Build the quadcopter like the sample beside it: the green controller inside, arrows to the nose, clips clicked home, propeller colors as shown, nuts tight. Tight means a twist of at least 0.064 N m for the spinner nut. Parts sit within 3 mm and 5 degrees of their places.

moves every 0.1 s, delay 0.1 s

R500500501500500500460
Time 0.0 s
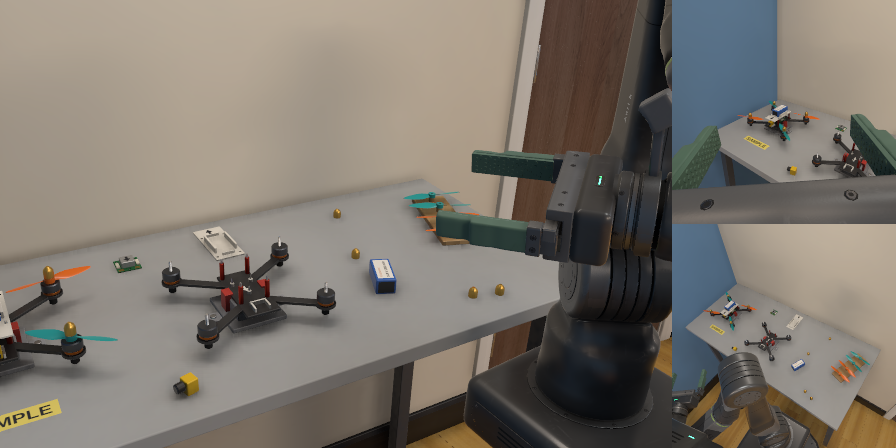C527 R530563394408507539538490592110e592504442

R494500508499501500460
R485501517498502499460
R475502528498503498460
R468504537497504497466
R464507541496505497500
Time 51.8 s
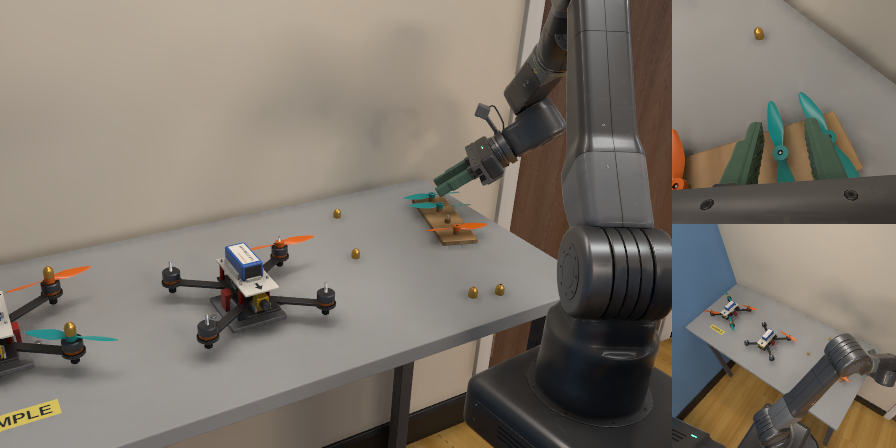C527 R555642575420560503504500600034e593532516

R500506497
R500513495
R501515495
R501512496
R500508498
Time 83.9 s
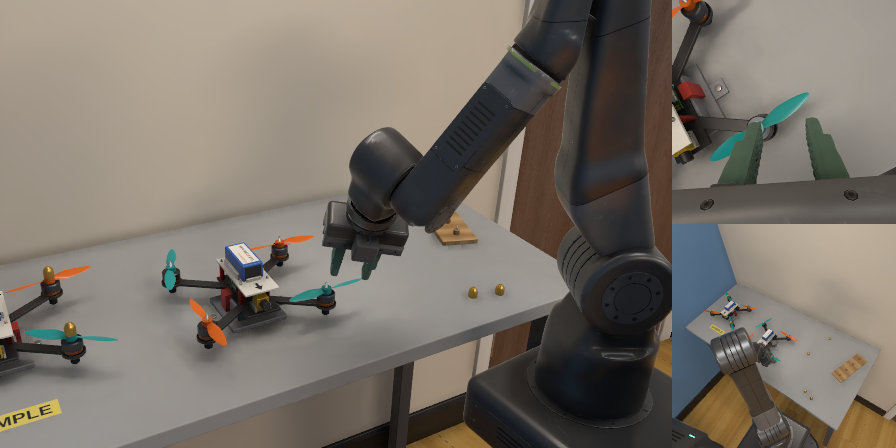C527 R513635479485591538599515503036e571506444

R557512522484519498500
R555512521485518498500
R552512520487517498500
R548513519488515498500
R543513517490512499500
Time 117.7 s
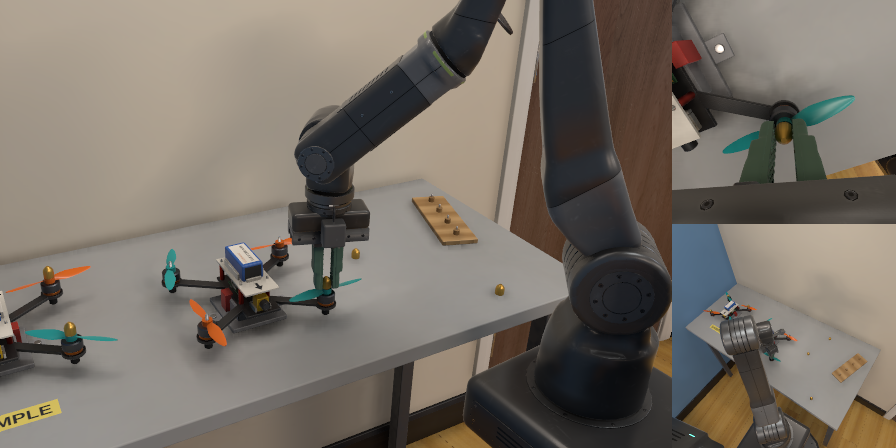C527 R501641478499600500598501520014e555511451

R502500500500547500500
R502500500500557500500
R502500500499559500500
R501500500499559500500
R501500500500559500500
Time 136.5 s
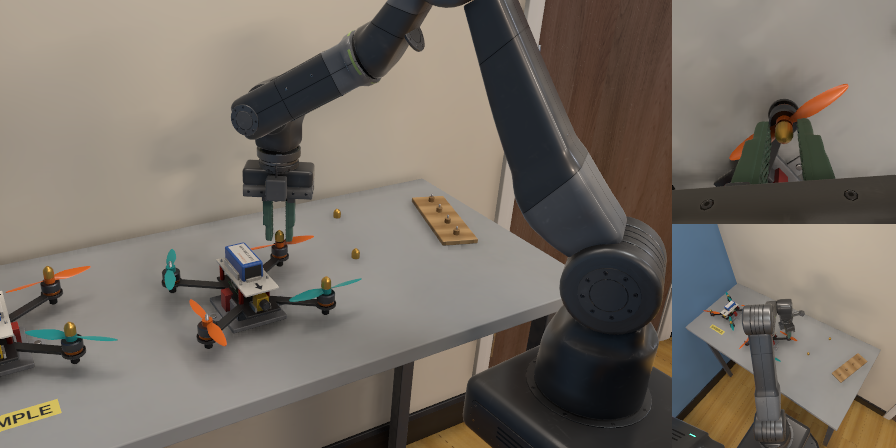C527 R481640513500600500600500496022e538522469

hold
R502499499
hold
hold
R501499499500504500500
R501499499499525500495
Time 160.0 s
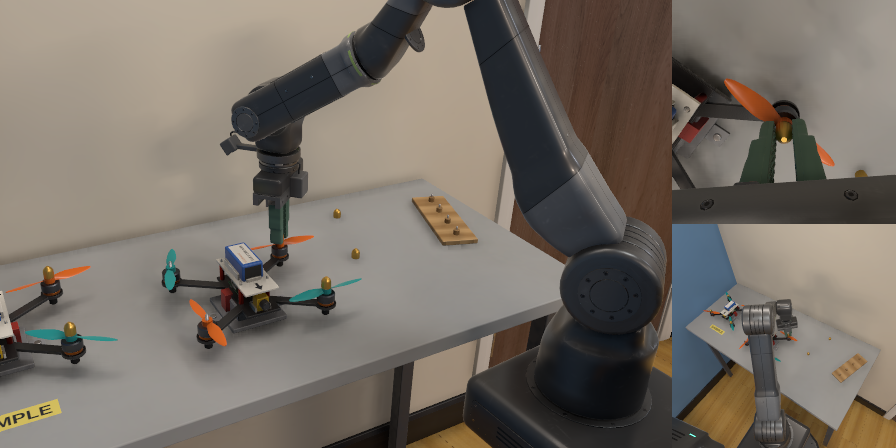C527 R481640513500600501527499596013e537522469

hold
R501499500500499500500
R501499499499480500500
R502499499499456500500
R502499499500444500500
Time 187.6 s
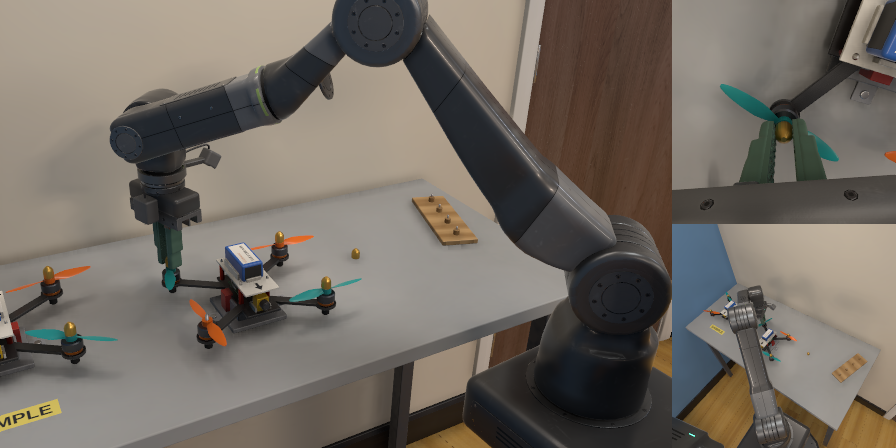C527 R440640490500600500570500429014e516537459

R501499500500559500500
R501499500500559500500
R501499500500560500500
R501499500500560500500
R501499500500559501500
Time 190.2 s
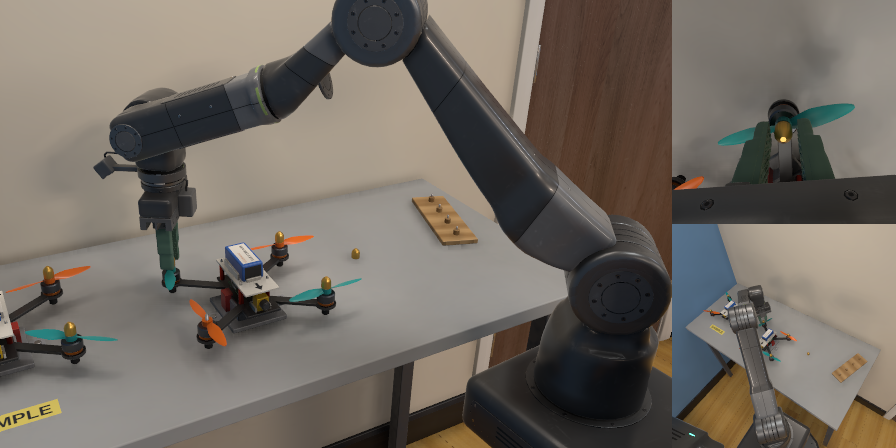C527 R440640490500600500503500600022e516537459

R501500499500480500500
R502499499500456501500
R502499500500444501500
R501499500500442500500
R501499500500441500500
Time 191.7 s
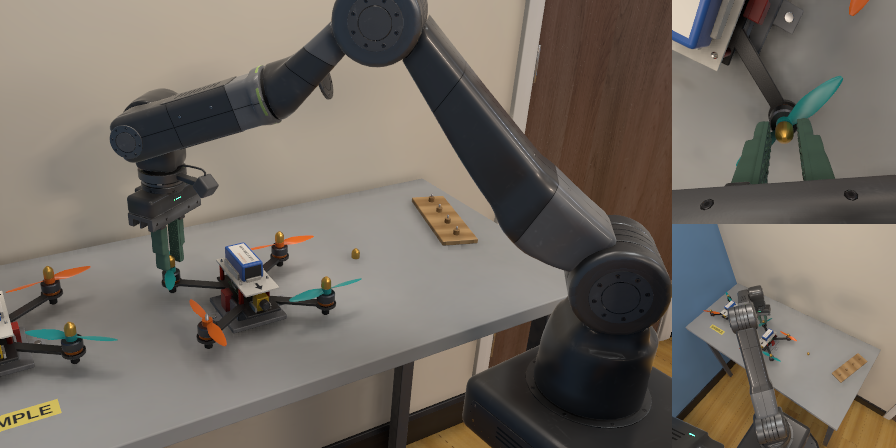C527 R440640490500600500463500407022e516537459

R501499499500441501500
R501499500500441501500
R502499500501441500500
R501499500501441500500
R501499499500441500500
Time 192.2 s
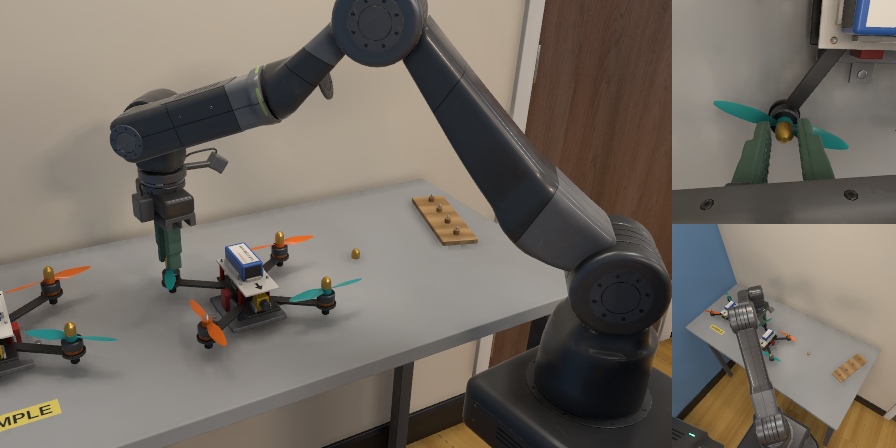C527 R440640490500600500568500426022e516537459

R501499500500441500500
R501499500500442500500
R502499500500461500500
R502499500500485501500
R501498500500497501500
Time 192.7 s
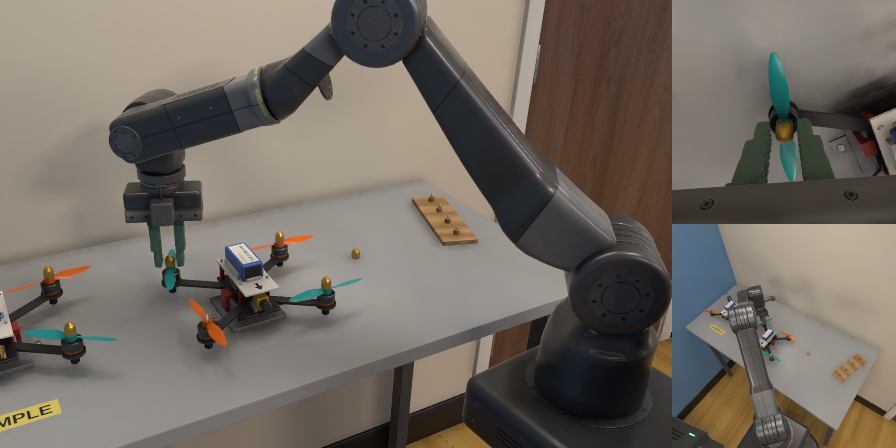C527 R440640490500600500598499517022e516537459

hold
R501499499500500500487
hold
hold
hold
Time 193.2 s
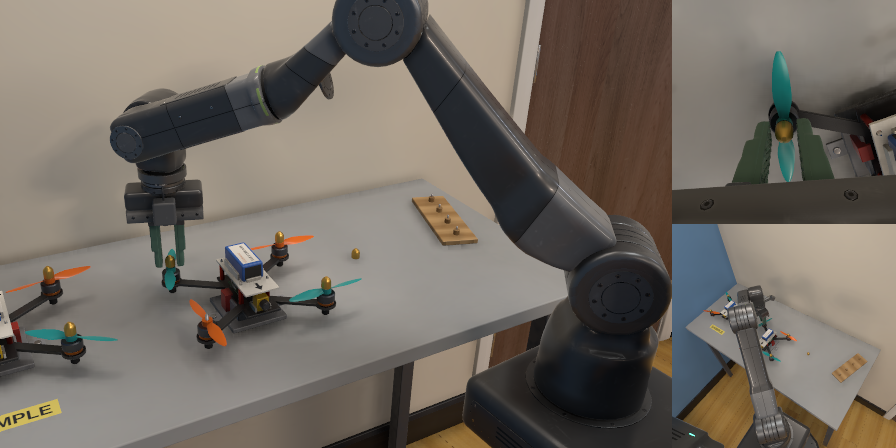C527 R440640490500600500598500520014e516537459

R501499500500502500500
R501499500500520500495
R501499500500544500500
R501499500500556500500
R501499500500559500500
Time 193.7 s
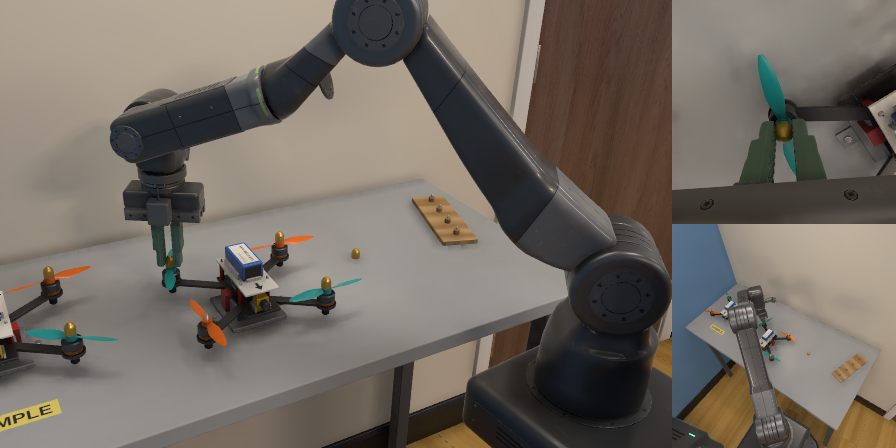C527 R440640490500600500599500488014e516537459

R501499500500559500500
R501499500500559500500
R501499500500559500500
R502499500500559500500
R502499500500559500500
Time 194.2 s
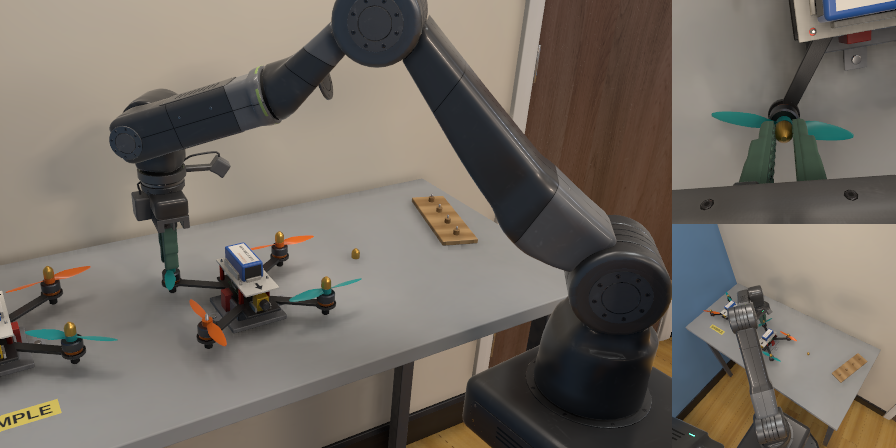C527 R440640490500600500532500405014e516537459

R502499500500559500500
R502499500500559500500
R502499499500559500500
R501499499500560500500
R501499499500560500500
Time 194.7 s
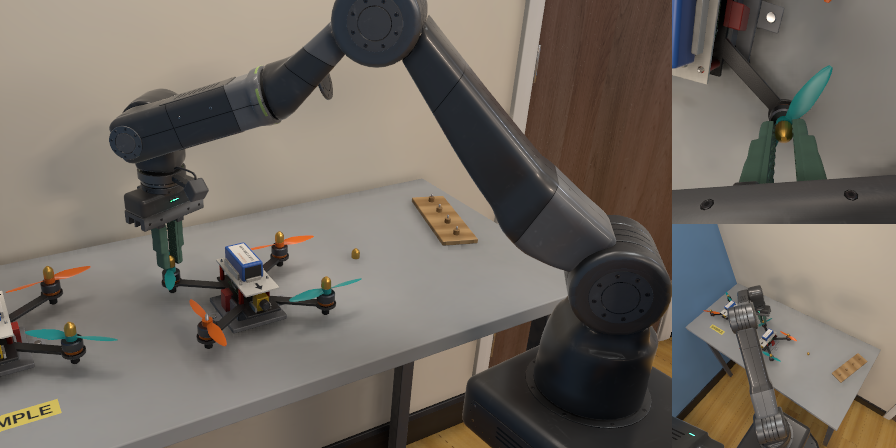C527 R440640490500600500429500430014e516537459

R501499499500559500500
R501499500500559500500
R501499500500559500500
R501499500500559500500
R501499499500559500500
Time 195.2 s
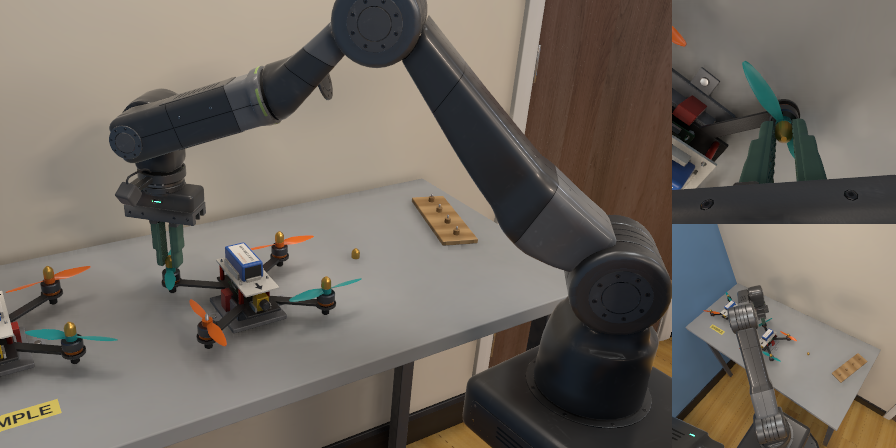C527 R440640490501600500406501534014e516538459

R501499499500559500500
R501499499500559500500
R501499500500558500500
R501499500500539500500
R501499500500515500500
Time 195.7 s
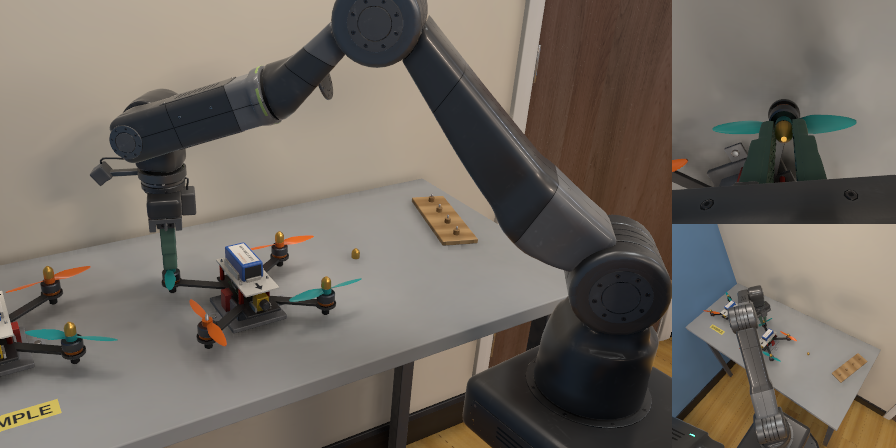C527 R440640490500600500489500599014e516538459

hold
hold
R501499500500500501510
R501499500500500501508
hold
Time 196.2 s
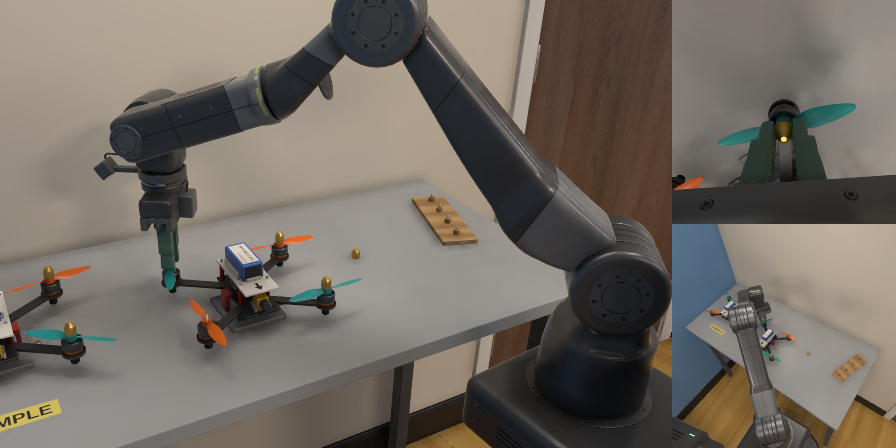C527 R440640490500600499503501600014e516537459

hold
hold
hold
R501499499501491500500
R501499499501468500500
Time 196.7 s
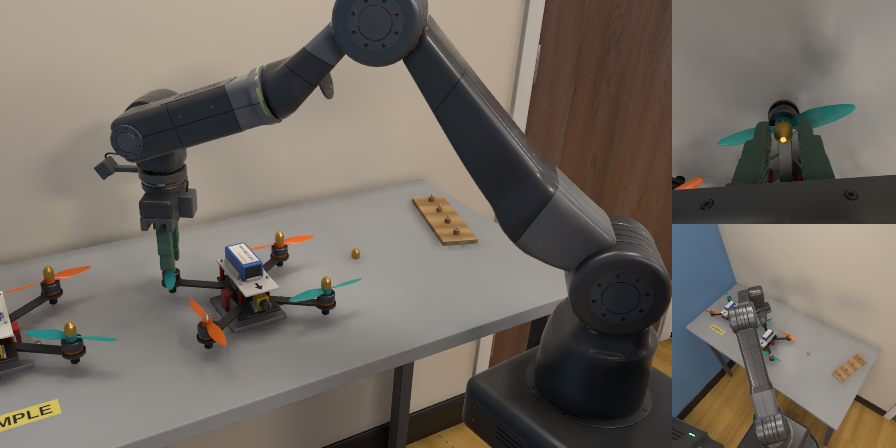C527 R440640490500600499503501600022e516537459

R501499499500449500500
R502499500500442500500
R502499500500441500500
R501499500500441500500
R501499500500441500500
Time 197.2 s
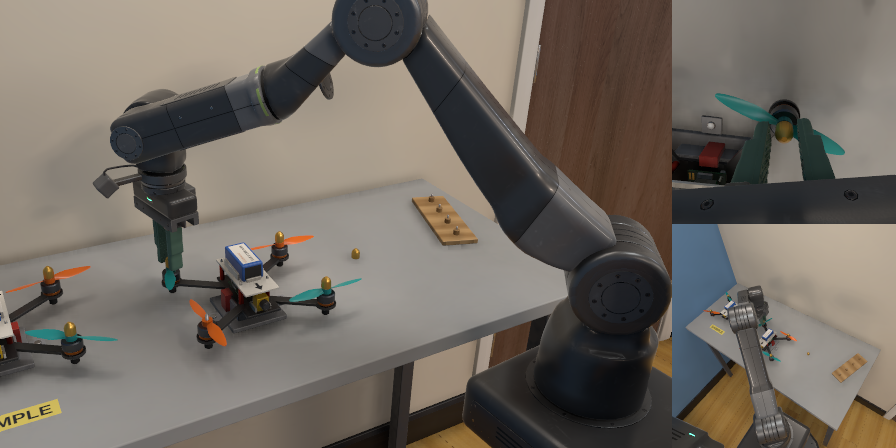C527 R440640490500600500425500566022e516537459

R501499500500441500500
R501499500500441500500
R501499499500441500500
R502499499500441500500
R502499500500440500500
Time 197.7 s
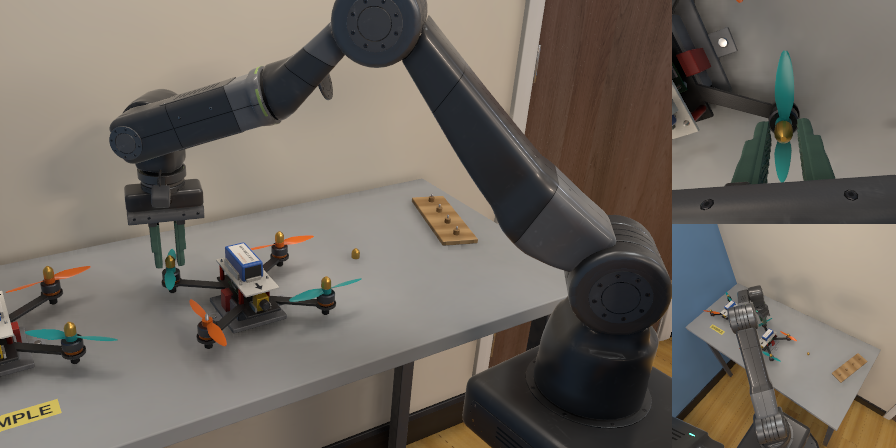C527 R440640490500600500408500461022e516537459

R501499500500440500500
R501499500500441500500
R501499500500441500500
R501499500500441500500
R501499499500441500500
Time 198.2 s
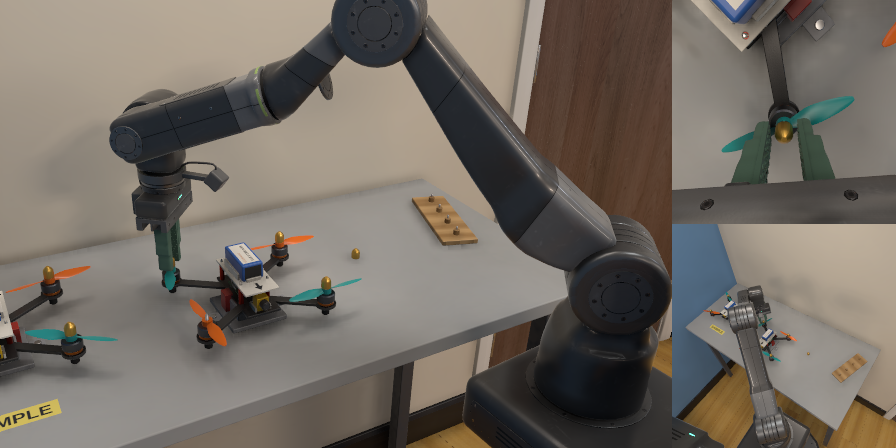C527 R440640490500600500496500400022e516537459

R501499499500441500500
R502499500500441501500
R502499500500441501500
R501498500500441500500
R501499500500441500500
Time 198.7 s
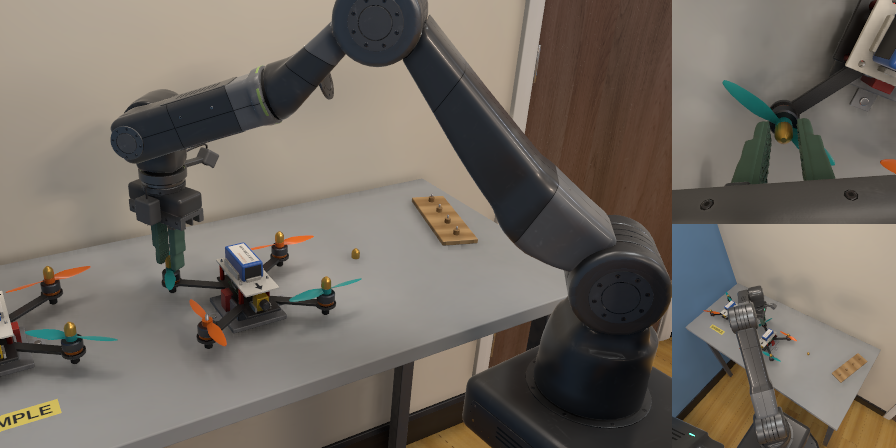C527 R440640490500600500588500453022e516537459

R501499500500450500500
R501499500500473500500
R501499499
hold
hold
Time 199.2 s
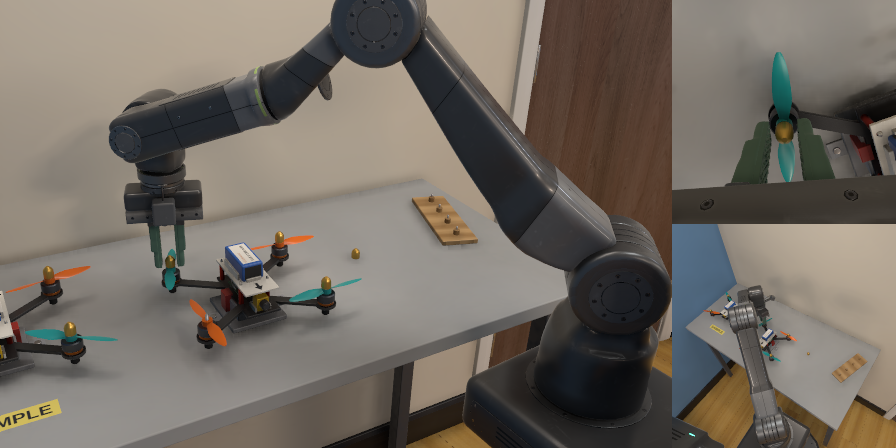C527 R440640490501600500598500520022e515538459

R501499500500500501478
hold
hold
hold
hold
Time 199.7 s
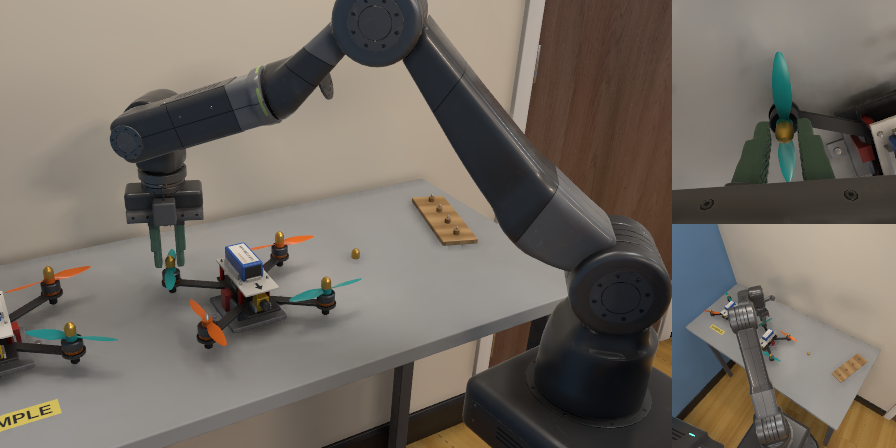C527 R440640490500600500598500520017e516537459

hold
R501499500500509500500
R501499500500532500500
R501499500500551500500
R501499500500558500500
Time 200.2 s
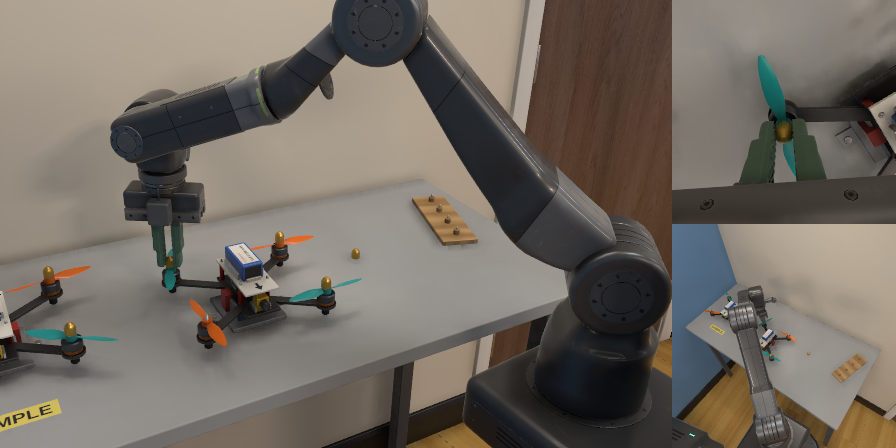C527 R440640490500600500599500488014e516537459

R501499500500559500500
R501499500500560500500
R501499500500560500500
R501499500500559500500
R501499500500559500500
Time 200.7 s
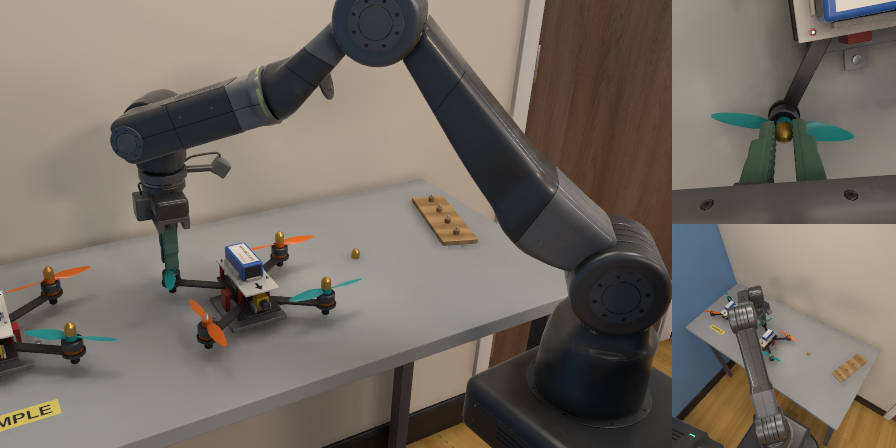C527 R440640490500600500532500405014e516537459

R501498500499559500500
R501498500499559500500
R501498500500559500500
R501498500500559500500
R501498500500559500500
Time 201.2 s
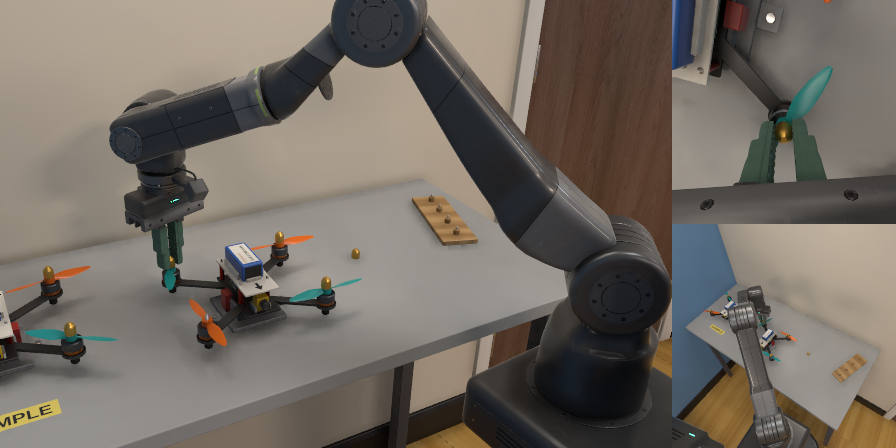C527 R440640490500600500429500430014e516537459

R501498500500559500500
R501498500500559500500
R501498500500559500500
R501498500500559500500
R501498500500560500500
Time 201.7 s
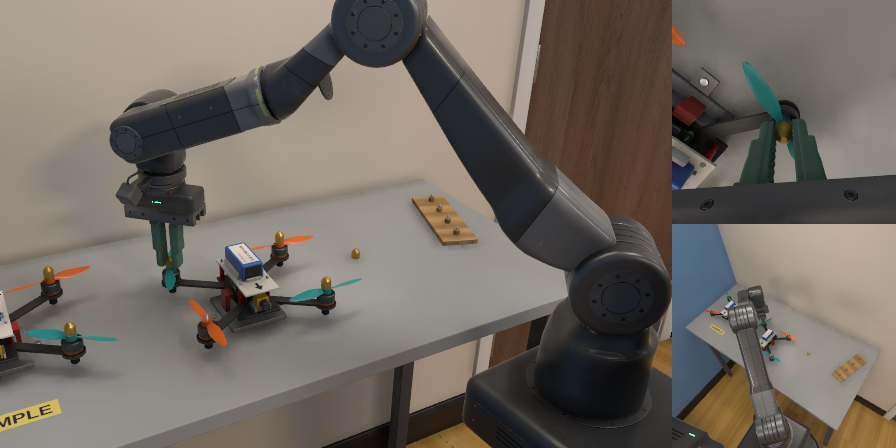C527 R440640490500600500406500534014e516538459

R501498500500560500500
R501498500500559500500
R501498500500559500500
R501498500500550500500
R501498500500527500500
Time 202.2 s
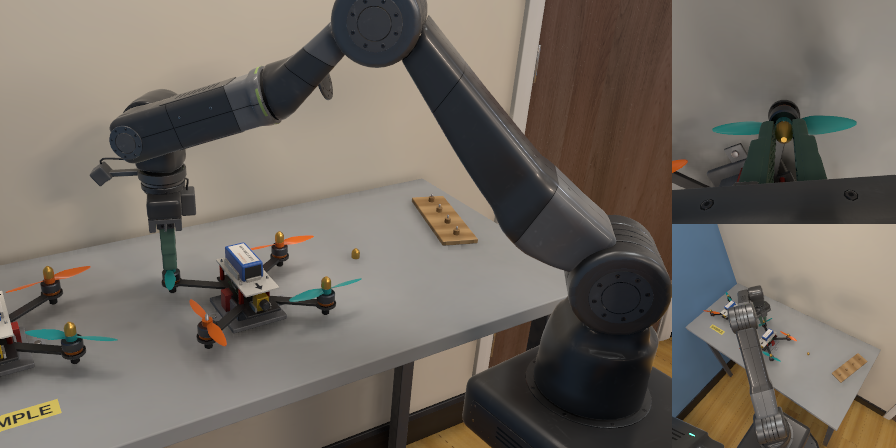C527 R440640490500600500488500599014e516538459

R502499500500509500500
hold
hold
R502499500500500500510
R502499500500500500508
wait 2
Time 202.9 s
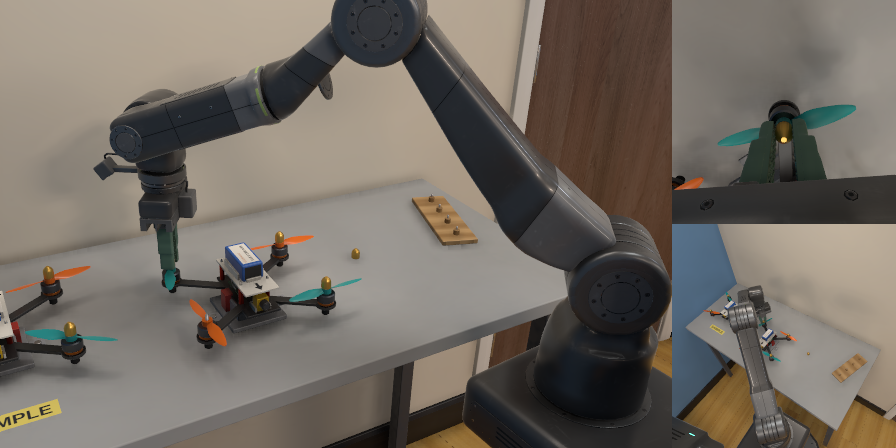C527 R440640490500600499502501600014e516537459

hold
R501499499
R501499499500491500500
R501499499500468500500
R501499500500449501500
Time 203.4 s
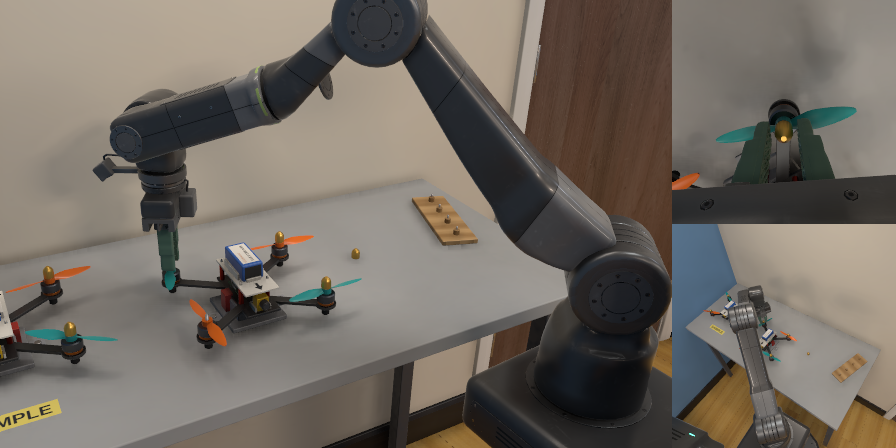C527 R440640490500600500490501600022e516537459

R501499500500442501500
R501499500500441500500
R501499499500441500500
R501499499500451500500
R502498500500473500500
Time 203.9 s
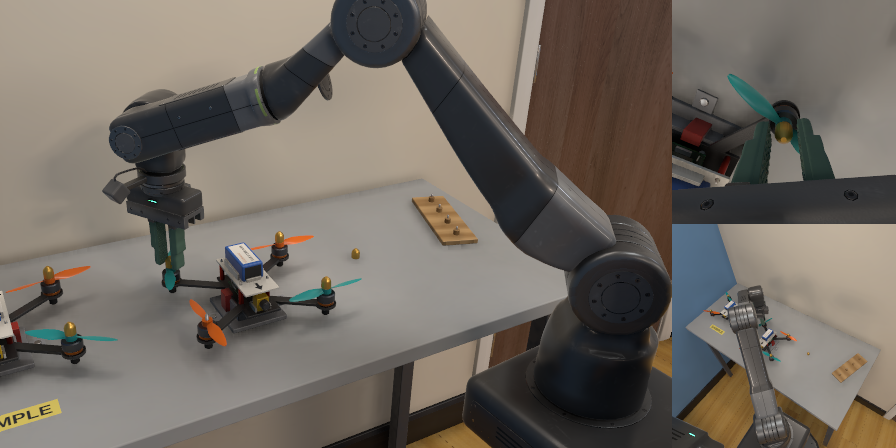C527 R440640490500600500408501539022e515538459

hold
R501499500
hold
R501499500500500501478
hold
hold
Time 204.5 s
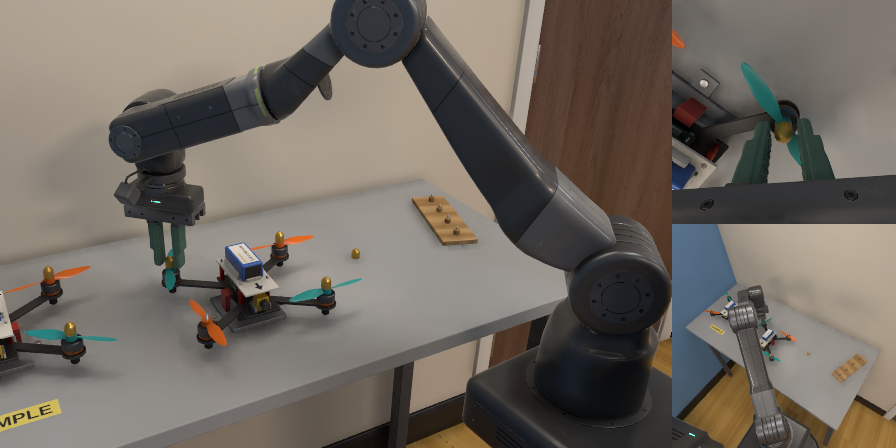C527 R440640490500600500403500525022e516537459

hold
hold
hold
R501499499500510500500
R501499499500533500500
